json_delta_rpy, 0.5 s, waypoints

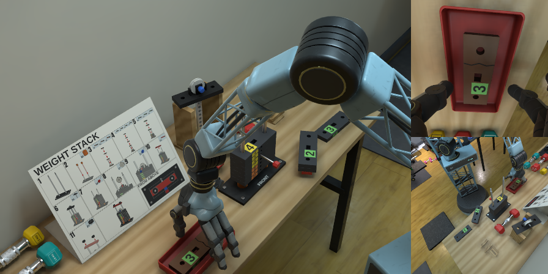R 540 460 63, -11 20 -97, -92 -39 2, 89, tips 0 -55 176, 30 109 169, 0 58 179, -30 109 169. Camera -248 825 1186, 67 -35 -66, -49 -87 -4

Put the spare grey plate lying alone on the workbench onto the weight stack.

{"arm": {"position": {"x": -8.2, "y": -81.5, "z": 76.4}, "rotation": {"roll": 0.7, "pitch": 0.4, "yaw": -0.1}, "grip": 0.49, "thumb": {"thumb_x": 0.0, "thumb_y": 7.5, "thumb_z": -0.1}, "index": {"index_x": 0.0, "index_y": 16.0, "index_z": -12.0}, "middle": {"middle_x": 0.0, "middle_y": -9.5, "middle_z": -0.3}, "ring": {"ring_x": 0.0, "ring_y": 16.0, "ring_z": -12.0}}}
